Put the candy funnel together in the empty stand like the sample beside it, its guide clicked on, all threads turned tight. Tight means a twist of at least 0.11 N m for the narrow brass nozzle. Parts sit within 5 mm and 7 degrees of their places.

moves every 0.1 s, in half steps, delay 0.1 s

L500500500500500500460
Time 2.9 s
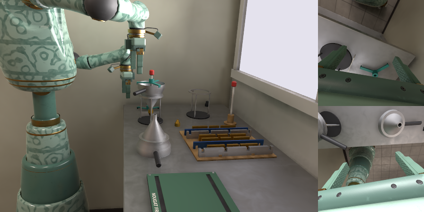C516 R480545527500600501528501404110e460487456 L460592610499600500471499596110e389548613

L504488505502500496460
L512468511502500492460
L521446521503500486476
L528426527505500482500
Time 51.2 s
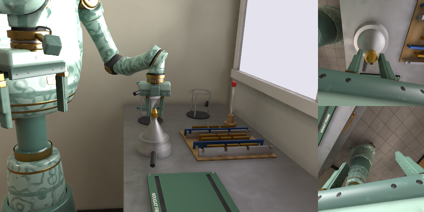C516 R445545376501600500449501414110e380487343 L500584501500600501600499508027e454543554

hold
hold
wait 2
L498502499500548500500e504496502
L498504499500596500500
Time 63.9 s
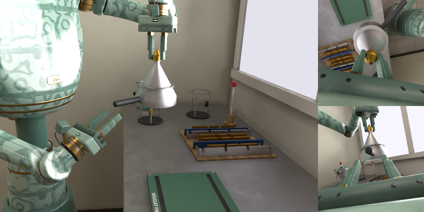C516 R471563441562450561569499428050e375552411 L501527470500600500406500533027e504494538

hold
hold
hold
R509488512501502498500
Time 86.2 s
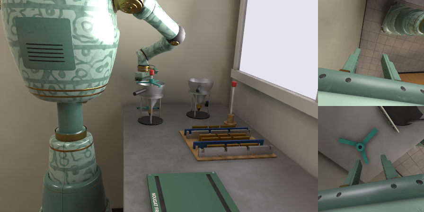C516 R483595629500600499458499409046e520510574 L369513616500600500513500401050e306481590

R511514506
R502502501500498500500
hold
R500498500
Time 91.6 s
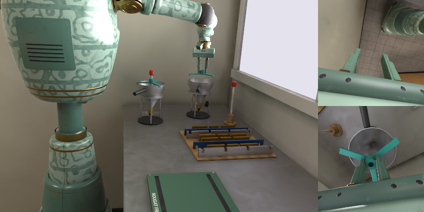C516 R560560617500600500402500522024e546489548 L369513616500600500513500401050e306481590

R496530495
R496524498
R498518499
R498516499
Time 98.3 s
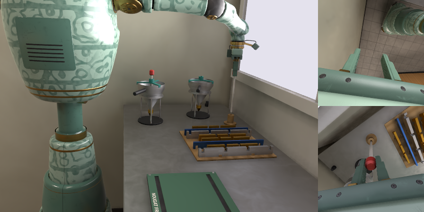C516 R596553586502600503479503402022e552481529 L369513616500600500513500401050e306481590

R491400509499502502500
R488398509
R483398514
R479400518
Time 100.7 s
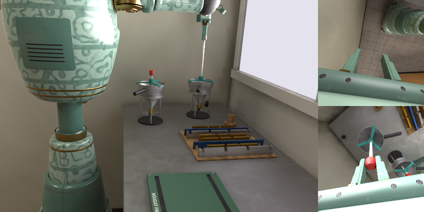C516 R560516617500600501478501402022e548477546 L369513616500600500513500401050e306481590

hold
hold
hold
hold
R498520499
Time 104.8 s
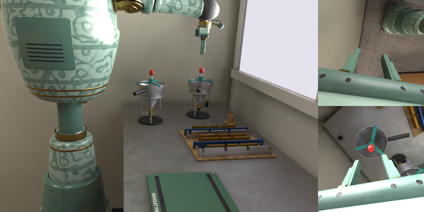C516 R559533617500600501479501402050e548482545 L369513616500600500513500401050e306481590

hold
hold
R499498497
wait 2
R500500500
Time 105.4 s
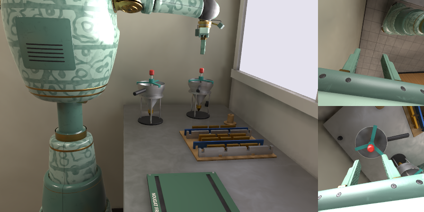C516 R559533617500600501479501402050e548482545 L369513616500600500513500401050e306481590

hold
hold
hold
hold
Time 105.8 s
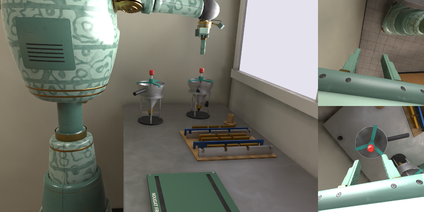C516 R559533617500600501479501402050e548483545 L369513616500600500513500401050e306481590

hold
hold
hold
hold
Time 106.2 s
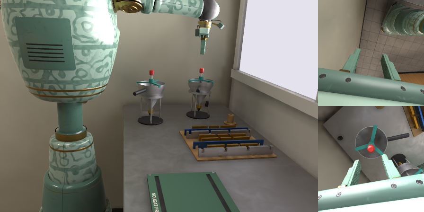C516 R559533617500600501479501402050e548483545 L369513616500600500513500401050e306481590

done
